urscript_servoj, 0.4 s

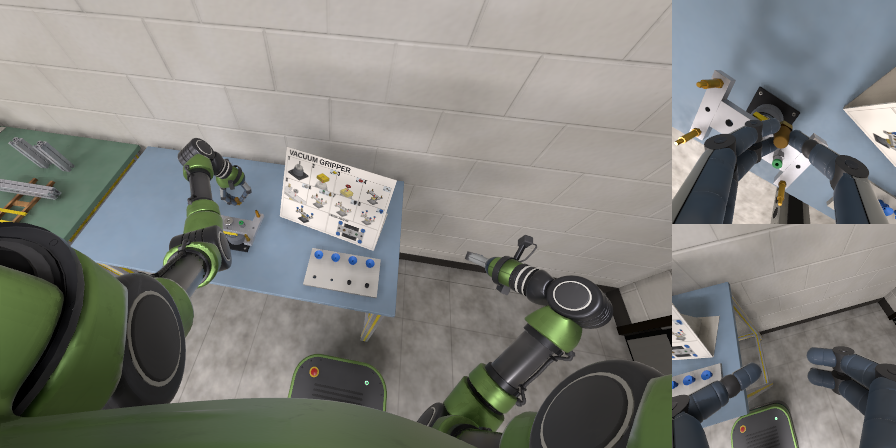R joints 35 -12 137 52 -102 75, 443 -329 332, 59 -13 -80, -20 -98 1, 44, tips 0 -31 129, 12 30 131, -12 30 131. L joints 29 35 56 34 -93 89, 618 470 176, -5 9 -99, 45 -89 -10, 9, tips 0 13 145, 12 -13 147, -12 -13 147. Torso joints 828. Base. Camera 101 13 969, 51 9 -85, 18 -98 0
servoj([0.6113, -0.2123, 2.3917, 0.9071, -1.7785, 1.3079]) # right
rq_move(166) # right
set_thumb([0.000, -0.031, 0.129]) # right
set_index([0.012, 0.030, 0.131]) # right
set_middle([-0.012, 0.030, 0.131]) # right
servoj([0.5138, 0.6146, 0.9828, 0.5940, -1.6174, 1.5478]) # left
rq_move(237) # left
set_thumb([0.000, 0.013, 0.145]) # left
set_index([0.012, -0.013, 0.147]) # left
set_middle([-0.012, -0.013, 0.147]) # left
set_torso([0.828])
set_base([0.000, 0.000, 0.0000])

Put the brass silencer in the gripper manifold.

rq_move(167) # right
servoj([0.5891, 0.5022, 1.1742, 0.5162, -1.3703, 2.0807]) # left
rq_move(255) # left
set_thumb([0.000, 0.005, 0.141]) # left
set_index([0.012, -0.004, 0.143]) # left
set_middle([-0.012, -0.004, 0.143]) # left
set_base([0.000, 0.000, 0.0001])
